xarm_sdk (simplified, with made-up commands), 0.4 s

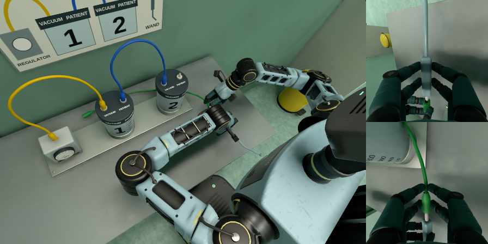R 418 -153 82, 18 40 -90, -10 -90 -42, 2, tips 19 -10 132, 19 8 132, -19 11 129, -19 -14 131. L 308 -134 77, -3 -54 -84, 12 84 -53, 12, tips 18 13 130, 19 -15 130, -19 -15 130, -19 14 130. Base. Camera 199 343 831, 27 -40 -88, -67 -73 13
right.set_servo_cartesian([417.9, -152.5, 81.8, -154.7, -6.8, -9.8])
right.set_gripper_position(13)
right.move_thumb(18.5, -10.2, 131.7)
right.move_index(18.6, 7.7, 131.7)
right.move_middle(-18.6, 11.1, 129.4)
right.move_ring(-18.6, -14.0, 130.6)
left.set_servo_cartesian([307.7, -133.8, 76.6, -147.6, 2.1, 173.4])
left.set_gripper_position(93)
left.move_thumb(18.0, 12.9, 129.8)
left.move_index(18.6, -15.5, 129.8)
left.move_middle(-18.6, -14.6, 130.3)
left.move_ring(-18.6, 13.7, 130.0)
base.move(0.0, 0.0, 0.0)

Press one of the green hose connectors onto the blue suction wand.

right.set_servo_cartesian([406.1, -152.1, 82.2, -154.7, -7.1, -9.7])
right.set_gripper_position(0)
right.move_thumb(18.6, 33.3, 92.3)
right.move_index(18.6, -43.0, 65.9)
right.move_middle(-18.6, -38.5, 72.8)
right.move_ring(-18.6, 38.0, 72.7)
left.set_servo_cartesian([307.7, -133.8, 76.8, -147.7, 2.1, 173.4])
left.set_gripper_position(0)
left.move_thumb(18.0, -23.2, 105.7)
left.move_index(18.6, 35.0, 72.2)
left.move_middle(-18.6, 35.3, 69.4)
left.move_ring(-18.6, -36.6, 74.5)
